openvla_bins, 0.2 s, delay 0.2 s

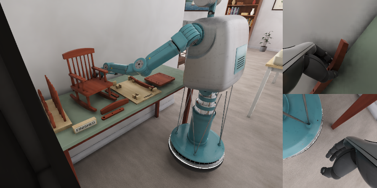R 685 182 1466, 50 87 -3, -56 34 76, 30, tips 15 24 124, 21 69 125, 4 69 125. L -363 -93 1203, -40 81 43, 67 58 -47, 13, tips 15 -32 124, 23 -58 125, 4 -60 126. Base. Camera 1260, 0 -87 -49

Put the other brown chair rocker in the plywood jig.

128 128 128 128 128 128 79 128 128 128 128 128 128 128 128 128 153 102 125 128 123 125 0 128 128 128 128 128 128 128 128 128 128 128 128
